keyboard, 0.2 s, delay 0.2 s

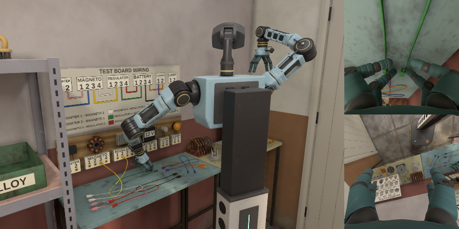R 540 68 1531, 0 100 0, -93 0 -38, 112, tips 19 -66 131, 19 66 131, -19 66 131, -19 -66 131. L -165 682 1444, 25 94 25, -70 0 71, 29, tips 19 23 109, 19 -23 109, -19 -18 131, -19 18 131. Base. Camera 692, 0 22 98, 100 1 0

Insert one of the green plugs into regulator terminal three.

L> f1 w2
